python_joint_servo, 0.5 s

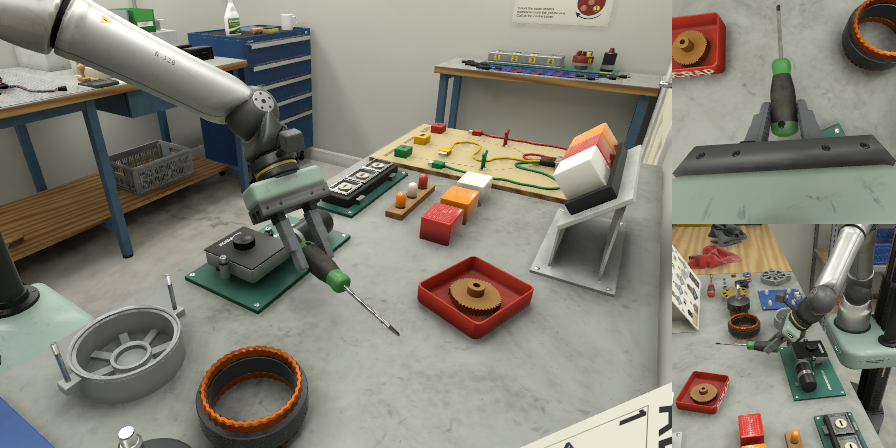R joints -60 21 -5 100 -45 54 -81, 458 372 71, 61 -18 -77, -31 -95 -2, 32. Torso joints 365. Base. Camera 784 -44 415, -50 72 -48, 82 57 0
arm.servo_j([-1.044, 0.373, -0.093, 1.744, -0.786, 0.950, -1.411])
arm.gripper.move(0.032)
torso.move(0.365)
base.move(0.000, 0.000, 0.000)

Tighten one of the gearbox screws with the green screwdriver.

arm.servo_j([-1.039, 0.365, -0.020, 1.421, -0.447, 1.271, -1.341])
arm.gripper.move(0.001)
